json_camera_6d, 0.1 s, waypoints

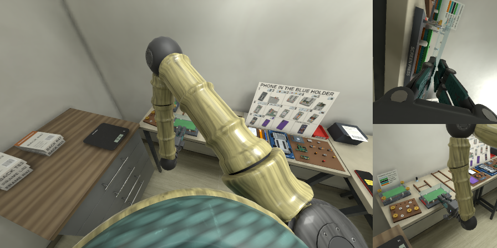R -30 35 800, 27 -71 65, 0 -67 -74, 8. Base. Head -19 46. Camera 664, 0 -69 -72
{"arm": {"position": [-0.030, 0.035, 0.800], "rotation": [-0.962, -0.200, 0.187, -0.003, -0.675, -0.738], "gripper": 0.008}, "base": [0.000, 0.000, 0.000], "head": [-0.331, 0.802]}

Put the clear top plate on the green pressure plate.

{"arm": {"position": [-0.029, 0.032, 0.803], "rotation": [-0.962, -0.199, 0.187, -0.005, -0.671, -0.742], "gripper": 0.006}, "base": [0.000, 0.000, 0.000], "head": [-0.329, 0.802]}
